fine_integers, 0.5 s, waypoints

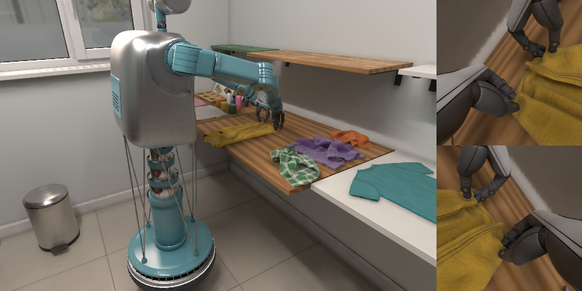R 636 -60 798, 1 0 -100, 93 38 1, 8, tips 15 34 125, 21 56 126, 4 56 126. L 635 69 799, 1 -1 -100, -93 37 -1, 5, tips 15 -37 125, 22 -57 127, 4 -56 125. Base. Camera -313 -1118 1328, 44 80 -41, 87 -49 -2
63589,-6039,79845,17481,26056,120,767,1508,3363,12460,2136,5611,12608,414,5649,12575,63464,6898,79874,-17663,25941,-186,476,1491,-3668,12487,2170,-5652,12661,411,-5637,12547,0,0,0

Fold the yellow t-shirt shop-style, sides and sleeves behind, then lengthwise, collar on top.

63444,-6191,79432,17507,26077,15,0,1569,4666,12176,2067,4285,12270,406,4593,12378,63241,7015,79443,-17705,25962,-69,0,1510,-4646,12353,2050,-4767,12460,401,-4799,12553,3,2,1
